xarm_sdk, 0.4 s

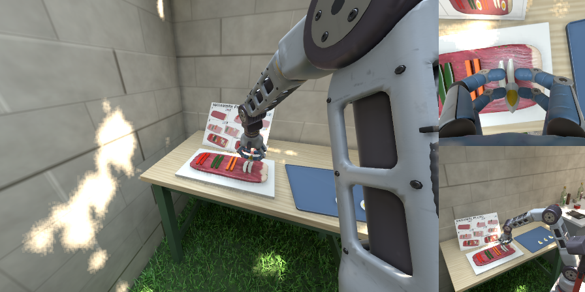R 923 6 98, 33 -17 -93, -45 -89 1, 13, tips 18 -17 129, 18 12 128, -18 17 130, -18 -18 130. Base. Camera 333 186 460, 89 -4 -46, -4 -100 0
arm.set_servo_cartesian([923.2, 6.4, 97.9, 179.5, -21.7, -26.6])
arm.set_gripper_position(87)
arm.move_thumb(18.4, -16.6, 129.0)
arm.move_index(18.4, 12.3, 128.3)
arm.move_middle(-18.4, 17.4, 130.2)
arm.move_ring(-18.4, -17.6, 130.3)
base.move(0.0, 0.0, 0.0)

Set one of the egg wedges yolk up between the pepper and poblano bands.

arm.set_servo_cartesian([980.5, 87.4, 98.2, 179.9, -22.3, -23.7])
arm.move_thumb(18.4, -17.0, 129.0)
arm.move_index(18.4, 11.9, 127.7)
arm.move_middle(-18.4, 12.2, 128.0)
arm.move_ring(-18.4, -12.4, 128.2)
